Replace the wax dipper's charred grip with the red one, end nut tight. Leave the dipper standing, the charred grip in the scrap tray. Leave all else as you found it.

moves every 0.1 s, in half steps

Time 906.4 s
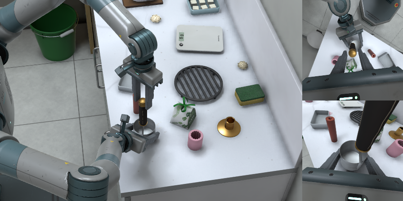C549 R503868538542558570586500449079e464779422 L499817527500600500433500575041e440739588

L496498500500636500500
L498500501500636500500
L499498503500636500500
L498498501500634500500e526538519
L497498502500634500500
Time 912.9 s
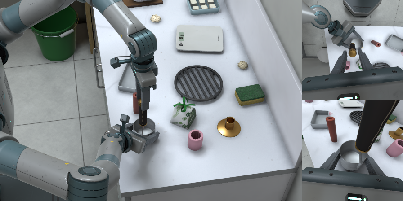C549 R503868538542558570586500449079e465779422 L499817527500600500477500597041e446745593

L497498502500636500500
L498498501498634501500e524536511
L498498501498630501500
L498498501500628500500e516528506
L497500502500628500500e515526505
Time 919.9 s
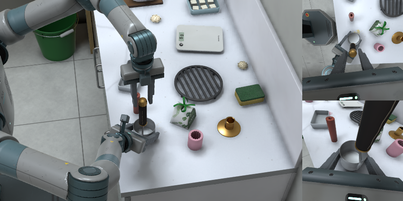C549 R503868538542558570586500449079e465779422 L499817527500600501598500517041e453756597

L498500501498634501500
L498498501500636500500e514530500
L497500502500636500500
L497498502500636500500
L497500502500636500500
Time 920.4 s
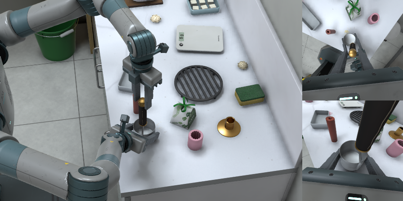C549 R503868538542558570586500449079e465779422 L499817527500600501565500424041e456763599

L498498501500636500500
L497500499500636500500
L497498499500636500500e508522497
L496500500500636500500
L497498502500632500500
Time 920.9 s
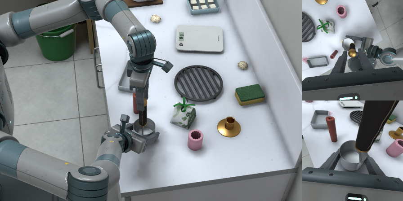C549 R503868538542558570586500449079e465779422 L499817526500600500467500406041e458768599

L497498502500598500500
L498498501500554500500
L497498502
hold
hold
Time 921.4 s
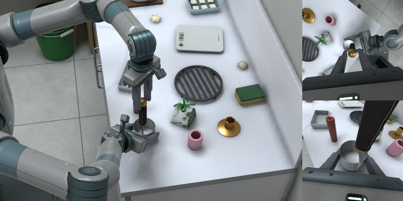C549 R503868538542558570586500449079e465779422 L499817526500600500437500422041e459770599

L498498501500452500460
L498498501500406500500
L497498502500374500500
L497498502500366500500
L497496502500364500500e491476494
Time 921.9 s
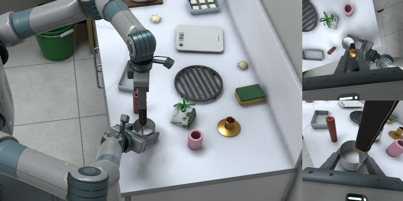C549 R503868538542558570586500449079e465779422 L499817526500600500508500400028e458768599

L497496502500364500500
L497496502500364500500
L497496502500364500500
L497496502501364502500e487474491
L497496502501364502500
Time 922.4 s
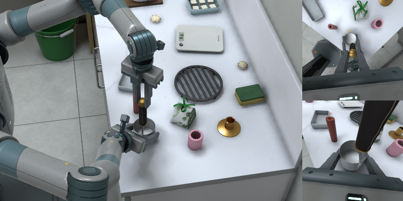C549 R503868538542558570586500449079e464779422 L499817526500600500590500456028e455762599

L496496500501364502500
L496496500500364500500
L497496502500364500500
L497494502498364501500e485472488
L497494502498364501500
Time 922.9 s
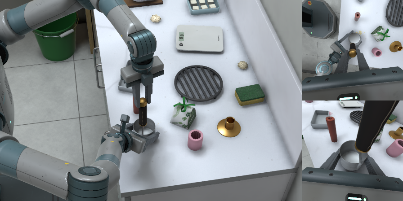C549 R503868538542558570586500449079e464779422 L499817526500600500583500556028e452755598

L496494500498364501500
L496494500498364501500
L496494500498364501500
L497494502498364501500e480466480
L498494501500364500500
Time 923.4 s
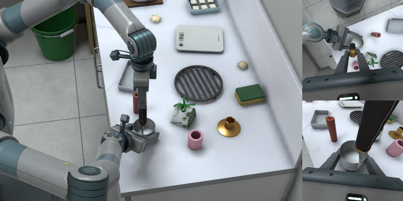C549 R503868538542558570586500449079e464779422 L499817526500600499494501600028e447748595

L498494501500364500500
L498494501500366500500
L498494501500364500500
L497494502500364500500
L497494502500364500500e471468462
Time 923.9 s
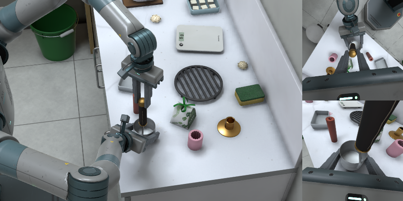C549 R503868538542558570586500449079e464779422 L499817526500600499411500545028e442740590

L497492502500372500500
L498492504500410500500
hold
L498494504
hold
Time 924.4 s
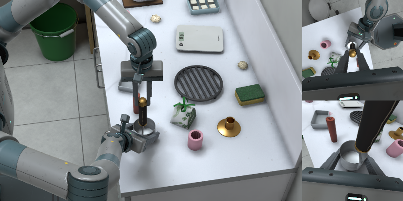C549 R503868538542558570586500449079e465779423 L499817526501600499400501497028e437735585

hold
L497494502500546500513
L497494502500592500500
L497498502500624500500
L499502503500634500500
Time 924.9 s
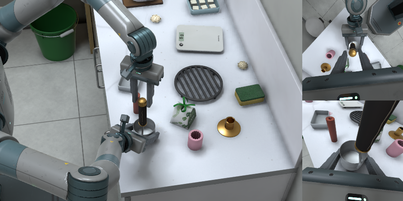C549 R503868538542558570586500449079e465779422 L499816526500600499412501548041e440738589

L498502501500636500500
L497500502500636500500
L497498502500636500500e529538515
L497498502500636500500
L498498501500634500500
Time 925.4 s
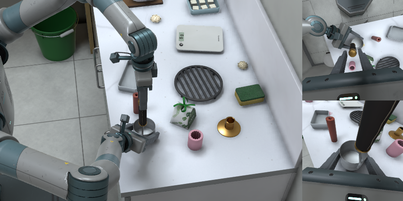C549 R503868538542558570586500449079e465779423 L499816526499600500498500600041e447747594

L497500502500634500500
L498500504499636498500
L497500502499636498500
L498500501500636500500e519536504
L498498501500636500500
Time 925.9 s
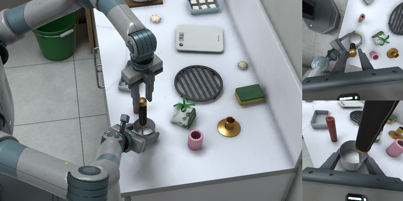C549 R503868538542558570586500449079e465779422 L499817526500600500585500552041e451754597

L498498501500636500500
L498498504500636500500
L498500504500634500500
L498500504500634500500e515528498
L497500502500636500500
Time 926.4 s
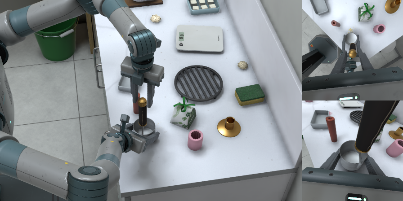C549 R503868538542558570586500449079e465779422 L499817527500600500588500453041e455761599

L498500501500636500500
L498500501500636500500
L498498501500636500500
L497498502500636500500
L497498502500636500500
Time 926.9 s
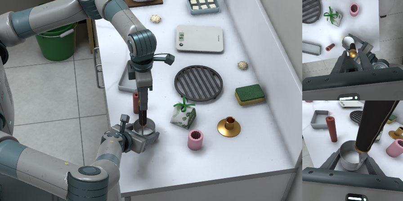C549 R503868538542558570586500449079e465779422 L499817527500600500504500400041e458767599

L498500504502636499500e508520495
L498500501502628499500
L498500501500590500500
hold
L498498504500514500500
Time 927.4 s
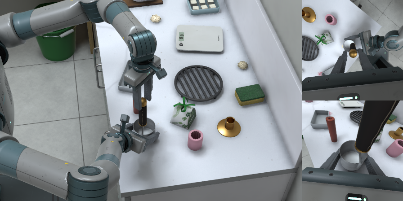C549 R503868538542558570586500449079e464779422 L499817527500600500438500422041e459771599

hold
hold
L496496500
L494494499
hold
hold
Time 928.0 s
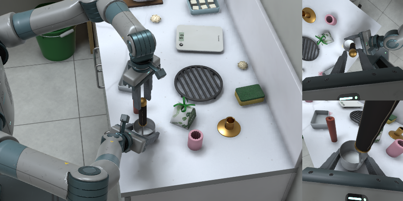C549 R503868538542558570586500449079e464779422 L499817526500600500438501422041e459770599

hold
L498498501500454500460
L498498501499408498500
L498496501499374498500
L497496502499366498500
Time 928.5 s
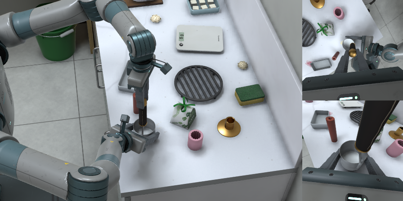C549 R503868538542558570586500449079e464779422 L499817526501600500477501403027e458769599

L497496502499364498500e492476498
L497496502497364499500
L498496501499364498500
L498496501500364500500
L498496501500364500500e487474491
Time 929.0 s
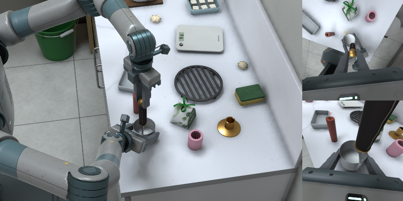C549 R503868538542558570586500449079e465779422 L499817526501600501572500431027e456763599

L497496502499364498500
L497494502499364498500
L497494502500364500500
L497494502500364500500
L497494502500364500500e484470486
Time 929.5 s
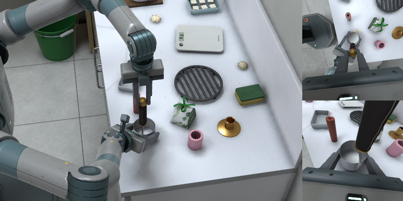C549 R503868538542558570586500449079e465779422 L499817526500600501596500527027e453757598

L497494502500364500500
L497494502500364500500
L497494502499364498500
L497494502499364498500
L497494502500364500500e479468478
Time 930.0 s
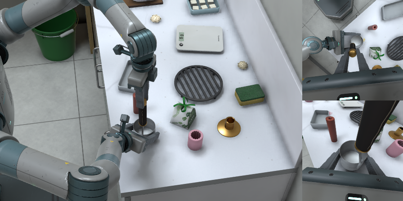C549 R503868538542558570586500449079e465779423 L499816526500600500525500597027e449750596

L498494501500364500500
L498494501502364499500
L498494501502364499500
L497492502500364500500
L497492502500364500500
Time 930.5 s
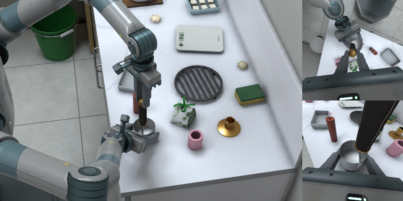C549 R503868538542558570586500449079e464779422 L499816526500600500429500570027e443742591

L497492502500364500500
L497492502501372502500e474472462
L497492502501412502500
L497492502500456500500
L497494502500486500500
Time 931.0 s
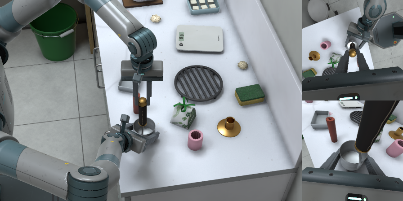C549 R503867538542558570586500449079e464779422 L499816526500600499400500498027e438736586

hold
hold
L497494502501546502514
L497494502501592502500
L497496502500626500500
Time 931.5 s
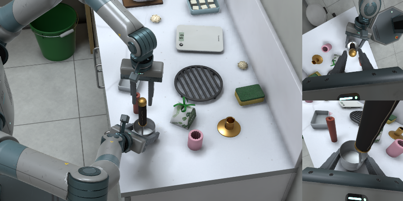C549 R503868538542558570586500449079e465779422 L499815526500600500402500520041e439738587

L498500504500634500500
L497500502500636500500
L497500502500634500500
L498500501500634500500
L498500501500636500500e526538514
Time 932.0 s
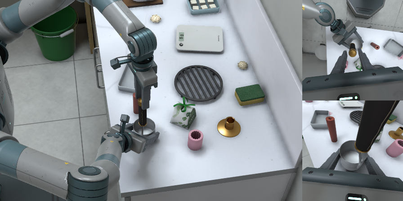C549 R503868538542558570586500449079e465779423 L499816526499600500467499594041e446746593

L499500503500636500500
L498500504500636500500
L497500502500636500500
L497500502500636500500
L498500501500636500500e519534507
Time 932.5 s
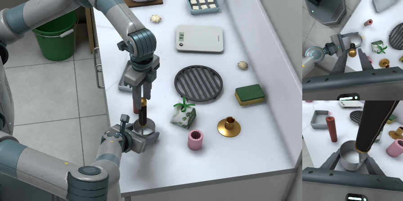C549 R503868538542558570586500449079e465779423 L499816526500600501565499576041e451753597

L498498501498636501500
L498498501500634500500
L498500501500634500500
L497500502500636500500
L497500502500636500500
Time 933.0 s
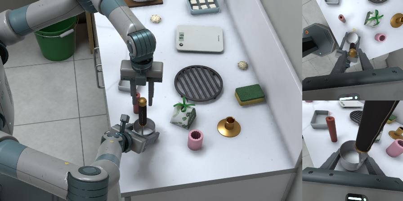C549 R503868538542558570586500449079e465779422 L499816526501600500598500482041e455760598

L497498502500636500500e513528499
L497500502500636500500
L498498501500636500500
L498500501500636500500
L498498501500636500500
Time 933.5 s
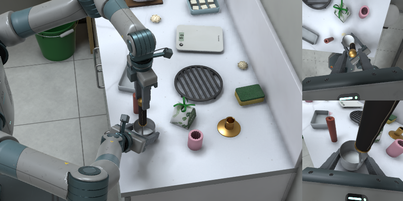C549 R503868538542558570586500449079e465779422 L499816526501600500534500406041e457766599

L497500502500636500500
L497500502500636500500e508520495
L497500502500628500500
L497498502500590500500
hold
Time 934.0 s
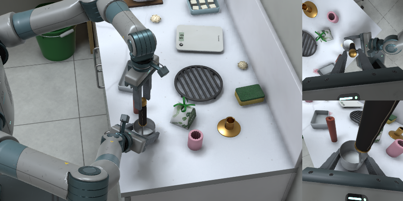C549 R503868538542558570586500449079e465779422 L499817526500600499442499418041e459771599

hold
hold
hold
L498498501502454499460
L498498501502408499500e486464497
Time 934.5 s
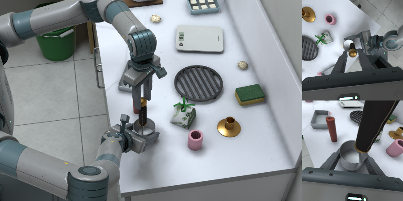C549 R503868538542558570586500449079e465779422 L499817526500600500443500418028e459770599

L498498501500374500500
L497496502500366500500
L497496502500364500500e487472494
L497496502501364502500
L497496502501364502500
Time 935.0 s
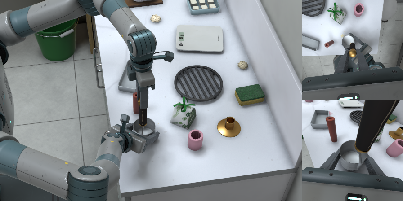C549 R503868538542558570586500449079e465779423 L499817526500600500538500407028e455762599

L497496502500364500500
L498496501500364500500e486472493
L499496503500364500500
L497496502500364500500
L497498502500366500500
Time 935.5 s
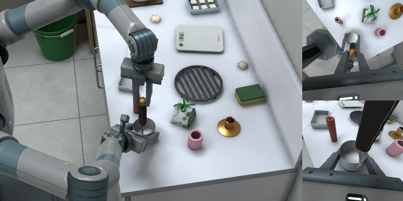C549 R503868538542558570586500449079e465779422 L499816526499600500599501486028e452756597

L497498502500368500500
L498496501500372500500
L498496501500372500500
L498496501500370500500
L497498502500366500500
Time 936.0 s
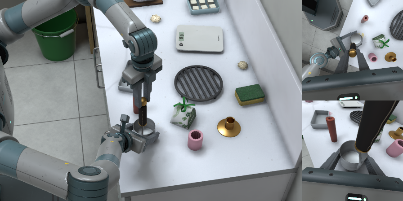C549 R503868538542558570586500449079e465779422 L499816526499600499565501576028e449750596

L497498502500364500500
L497498502502364499500
L498496501502364499500
L498496501500364500500e473466470
L498496501500364500500
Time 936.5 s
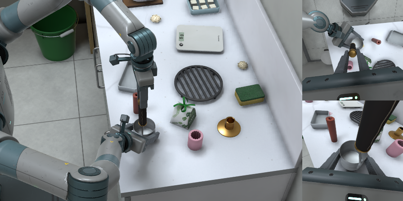C549 R503868538542558570586500449079e465779422 L499816526500600499467500594028e443742592

L498496504500366500500
L498496504500366500500
L498496504500364500500
L498496501500366500500
L498496501500402500500
